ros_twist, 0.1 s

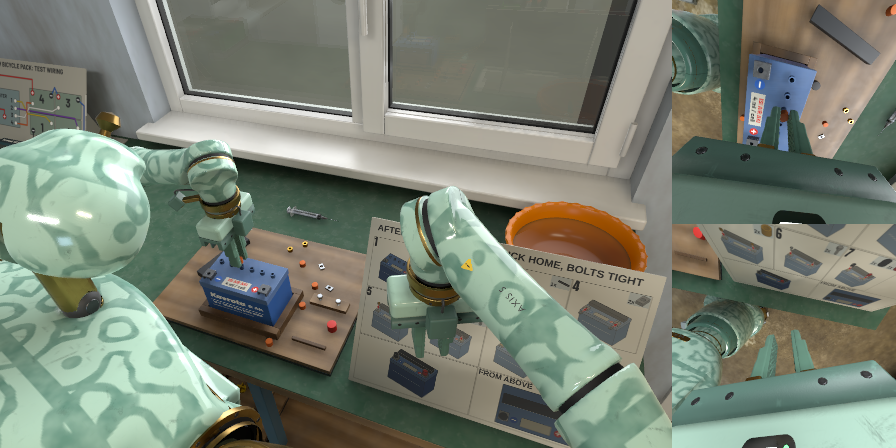R 402 -263 228, 0 -1 -100, 63 -77 1, 21. L 427 160 142, 0 -1 -100, 97 24 0, 12. Base. Camera 56 -415 772, 57 49 -66, 60 -80 -8

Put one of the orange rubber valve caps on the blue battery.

right_twist: {linear: {x: 0.000, y: 0.000, z: 0.000}, angular: {x: 0.00, y: 0.00, z: 0.00}}
right_gripper: {position: 0.021}
left_twist: {linear: {x: 0.007, y: 0.001, z: -0.028}, angular: {x: 0.00, y: 0.00, z: 0.00}}
left_gripper: {position: 0.012}
cmd_vel: {linear: {x: 0.000, y: 0.000}, angular: {z: 0.00}}
